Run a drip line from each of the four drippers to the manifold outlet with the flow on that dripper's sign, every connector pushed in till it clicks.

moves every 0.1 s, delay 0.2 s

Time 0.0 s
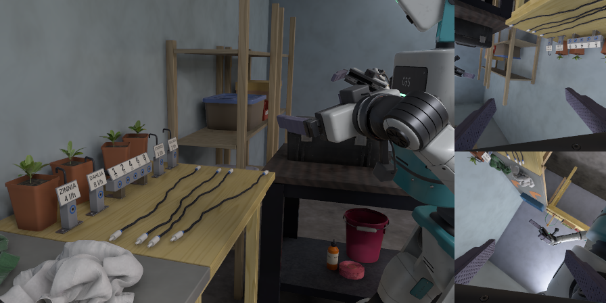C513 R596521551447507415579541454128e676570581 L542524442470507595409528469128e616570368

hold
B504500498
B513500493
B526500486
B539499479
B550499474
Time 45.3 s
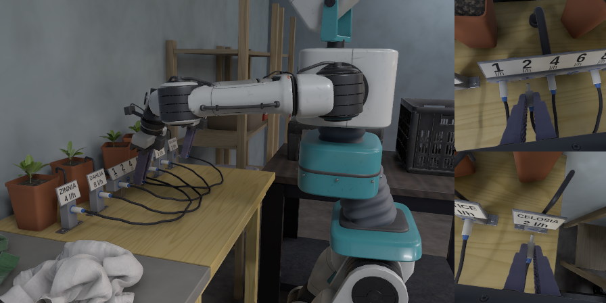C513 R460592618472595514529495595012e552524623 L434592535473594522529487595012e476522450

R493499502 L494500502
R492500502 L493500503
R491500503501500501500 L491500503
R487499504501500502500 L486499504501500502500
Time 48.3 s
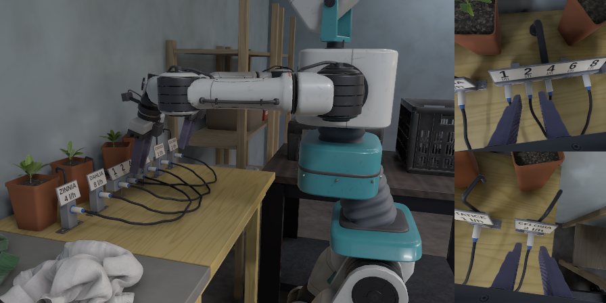C513 R460580617473595514530495595032e551519622 L435580534473594521529487595032e476517450

R529477491 L530478493
R522487494 L522486495
R514493496 L514492497
R507497498 L506497498
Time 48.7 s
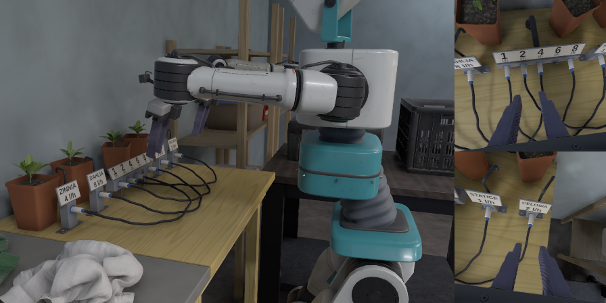C513 R473568613473595514530495595032e561514627 L448568531473594521529487595032e476510443

hold
hold
hold
hold
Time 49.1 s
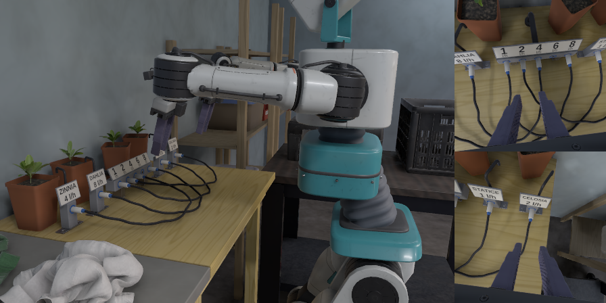C513 R476567613473595514530495595032e564514628 L450567530473594521529487595032e476509441

hold
hold
hold
hold
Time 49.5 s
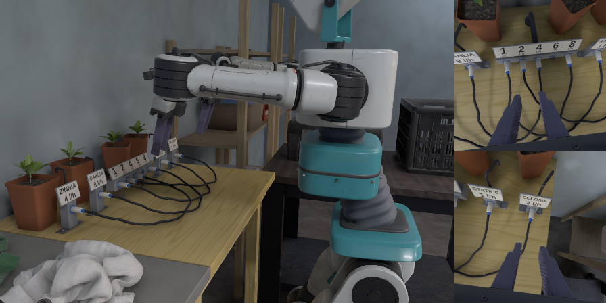C513 R476567613473595514530495595032e564514628 L450567530474594521529487595032e476509441

hold
hold
hold
hold
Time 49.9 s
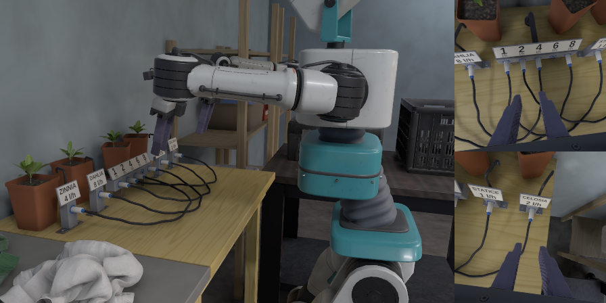C513 R476567613473595514530495595032e564514628 L450567530474594521529487595032e476509441

done
